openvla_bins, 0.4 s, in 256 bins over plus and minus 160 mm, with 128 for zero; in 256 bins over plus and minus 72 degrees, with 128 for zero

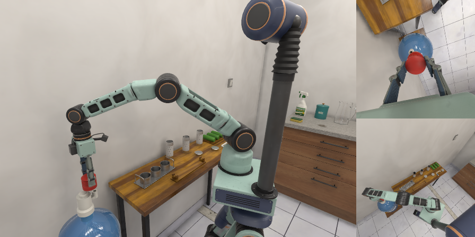R -377 250 821, -1 95 30, 66 23 -71, 56. Base. Camera 684, 1 -95 -30

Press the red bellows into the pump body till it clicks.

117 132 124 128 128 128 86 128 128 128
